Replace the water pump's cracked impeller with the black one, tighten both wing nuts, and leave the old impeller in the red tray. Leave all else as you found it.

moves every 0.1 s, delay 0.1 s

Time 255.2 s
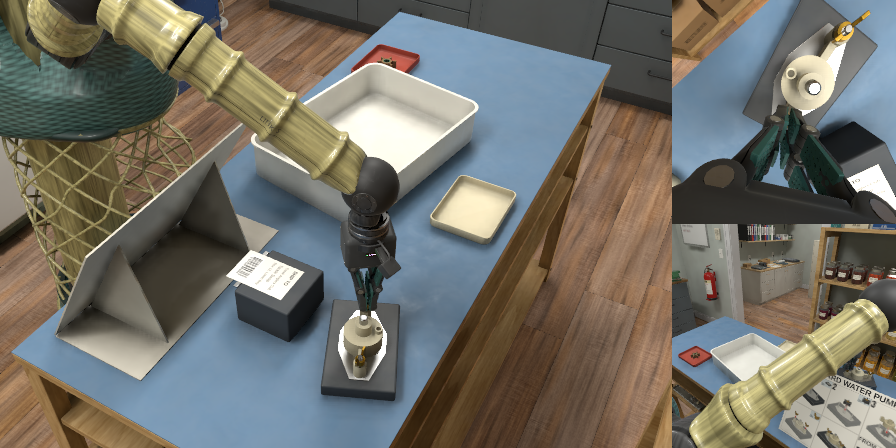C542 R513727458501600499401501485003e415604489

R500499501501500500500
hold
R500497500500494500500
R500496501500481500500
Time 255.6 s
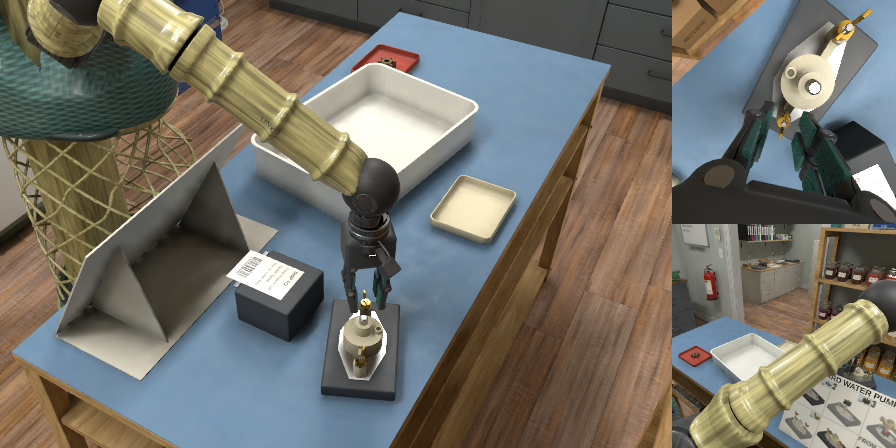C542 R513727458500600500401500485034e415605489

R500494501500467500500e486510487
R499493501500454500500e482515482
R500494500500446499500e482518481
R501496500500444499500e484519483
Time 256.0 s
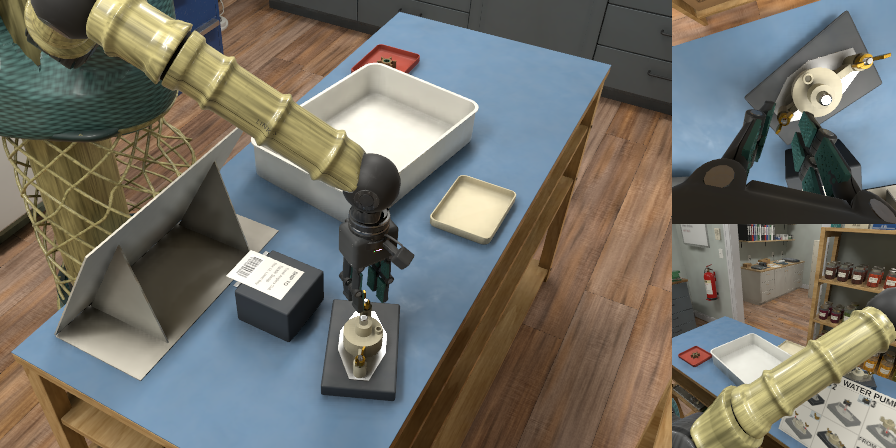C542 R513725458500600500418500443034e410608484

R500497501500445500500e486519485
R500498501499445500500
R500499501499445500500e490518487
R500499501500446500500
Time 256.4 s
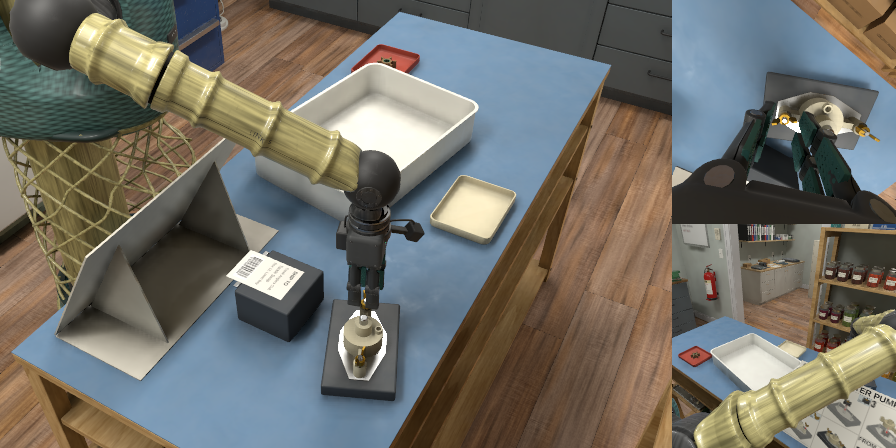C542 R513724458500600500487500401034e404616477

R500499500500446500500
R500500500500446500500e492516491
R500500501500447500500
R500501501500448500500
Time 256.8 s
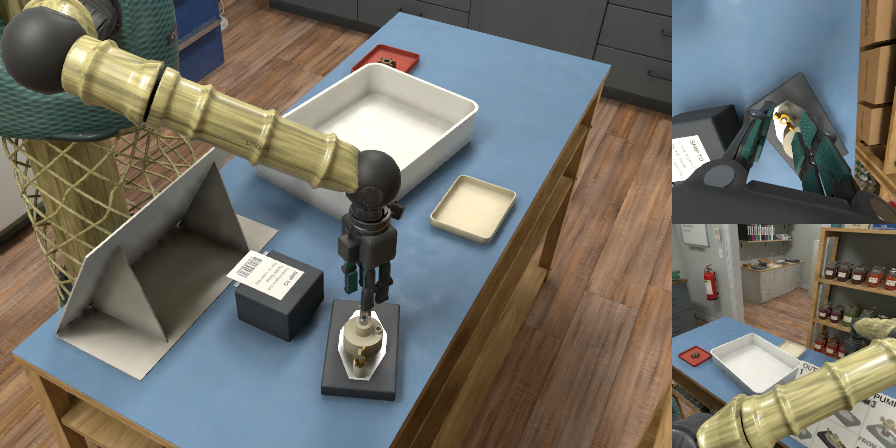C542 R513724458500600500563500422034e401623473

R500502501500448500500e494514493
R500505501500450500500
R500508500500455499500
R500507500500469499500
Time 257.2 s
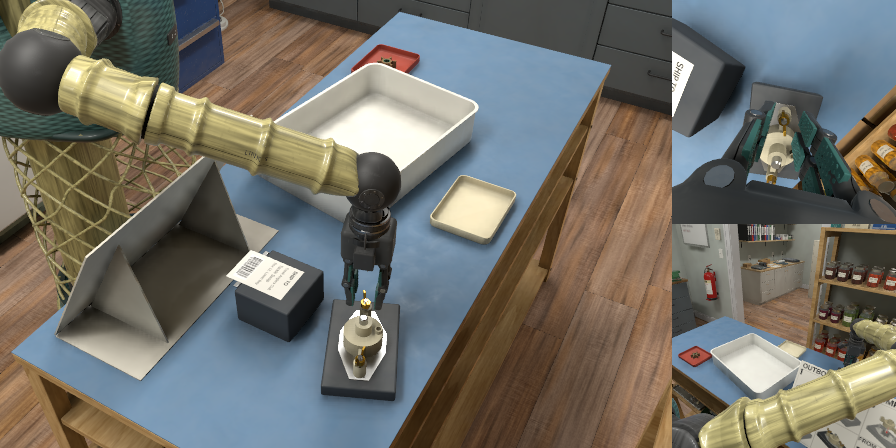C542 R513725458500600500598500480034e399629470

R499503501500487500500
hold
hold
R500498501500500500466
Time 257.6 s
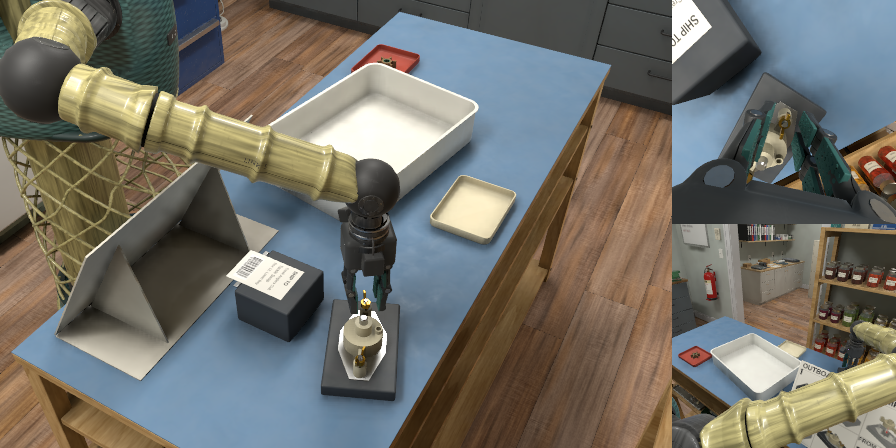C542 R513728458500600500599500516034e399631469

hold
hold
hold
R500500501500501500500
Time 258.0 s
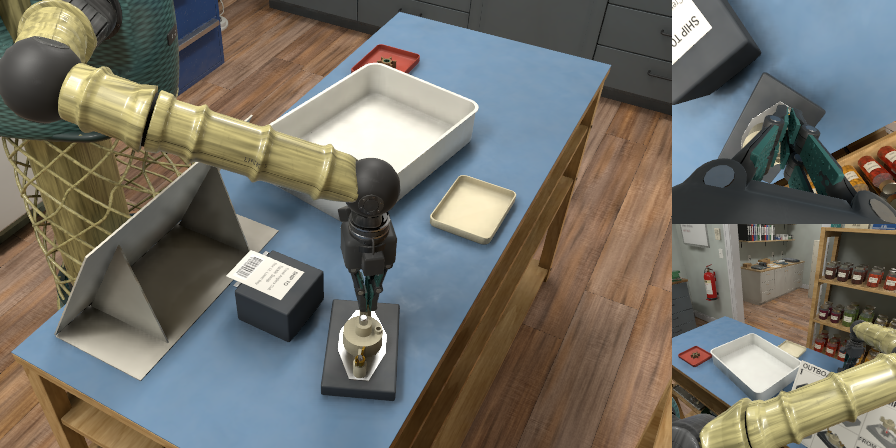C542 R513727458500600500599500516003e399631469

R500500501500516500500e500499500
R500500501500537500500
R500500501500549500500e505490505
R500500501500552500500
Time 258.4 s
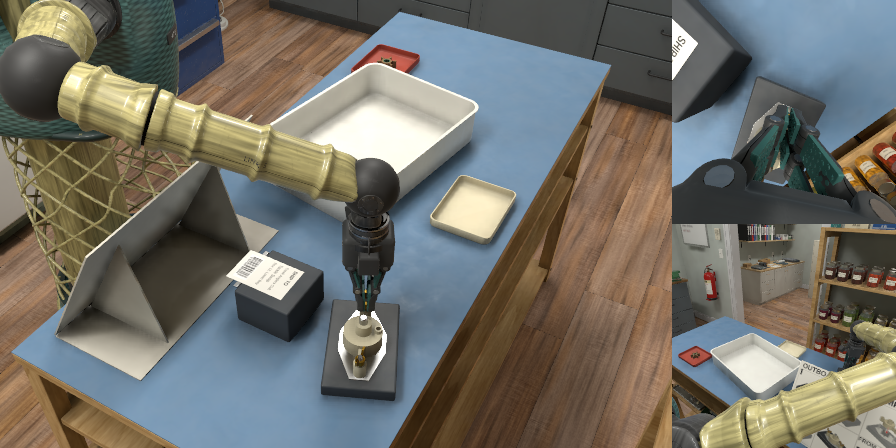C542 R513727458500600500599500490003e399630470

R500500501500553500500e505489506
R500500501500552500500
R500500501500552500500e507487507
R500500501500552500500
